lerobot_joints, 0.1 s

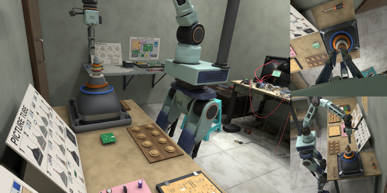R joints -7 29 -40 95 21 64 -37, 492 -189 366, 0 1 -100, -4 -100 -1, 19. Torso joints 427. Base. Camera 688 789 480, -44 -83 -34, -89 45 6
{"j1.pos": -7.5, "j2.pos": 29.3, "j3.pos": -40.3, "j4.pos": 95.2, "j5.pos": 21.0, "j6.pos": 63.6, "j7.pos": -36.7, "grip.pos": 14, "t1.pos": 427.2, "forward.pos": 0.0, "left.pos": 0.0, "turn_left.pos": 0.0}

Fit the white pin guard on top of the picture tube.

{"j1.pos": -6.9, "j2.pos": 28.3, "j3.pos": -40.5, "j4.pos": 97.0, "j5.pos": 20.6, "j6.pos": 62.6, "j7.pos": -37.9, "grip.pos": 6, "t1.pos": 427.2, "forward.pos": -0.1, "left.pos": 0.0, "turn_left.pos": 0.0}
